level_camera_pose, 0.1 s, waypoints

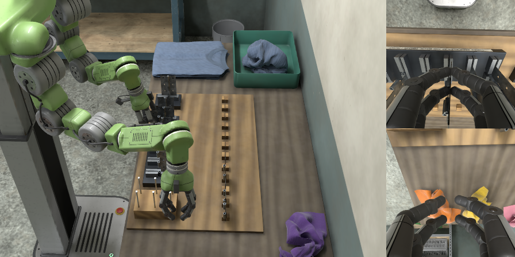R -62 1151 890, -1 97 -26, 100 0 -4, 13, tips 18 -15 146, 18 14 147, -18 15 147, -18 -14 147. L -180 1235 1385, 26 97 -1, 4 0 100, 0, tips 19 6 146, 18 -6 146, -18 -8 146, -18 7 146. Base. Camera 1369, -1 68 74, 100 2 0
R484788472499597474600500496013t500500500i500500500m500500500r500500500 L455809596526597499504500600000t500500500i500500500m500500500r500500500 B500500500

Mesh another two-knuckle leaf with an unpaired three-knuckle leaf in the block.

R485788473499597474600500496013t500501500m500499499r500501499 Lt500497499i500504498m500504498r500495498
